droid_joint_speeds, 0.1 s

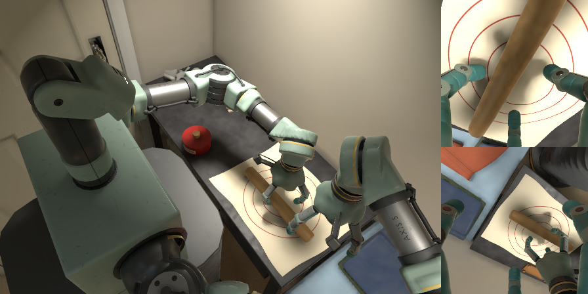R joints 99 52 -78 126 -120 127 116, 382 -229 1083, 0 0 -100, -9 100 0, 128, tips 0 -73 149, 61 36 149, -61 36 149. L joints 76 5 -87 92 -141 113 109, 448 -57 895, 0 0 -100, 51 86 0, 77, tips 0 47 146, 40 -23 147, -40 -24 147. Torso joints 390. Base. Camera 32 -342 1732, 34 50 -80, 84 -55 2

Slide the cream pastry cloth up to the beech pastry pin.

[-0.05, -0.03, -0.02, 0.08, 0.01, -0.08, -0.13, 0.07, 0.000, 0.012, 0.000, 0.000, 0.000, 0.000, 0.000, 0.000, 0.000, 0.10, 0.22, -0.05, 0.42, 0.11, -0.01, -0.28, 0.51, 0.000, 0.010, 0.000, 0.029, -0.011, 0.010, -0.030, -0.010, 0.010, 0.000, 0.000, 0.000, 0.00]
